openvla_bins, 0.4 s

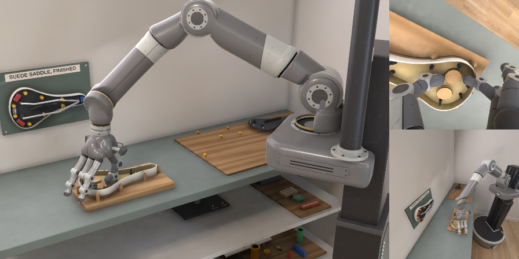R -299 177 1611, -6 96 29, -59 20 -78, 38, tips 0 -33 158, 30 109 169, 0 29 161, -30 109 169. Base. Camera 803, -1 -93 -37

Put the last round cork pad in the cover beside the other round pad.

128 124 126 128 128 128 66 128 128 128 128 131 126 128 129 127 128 131 125 128 128 128
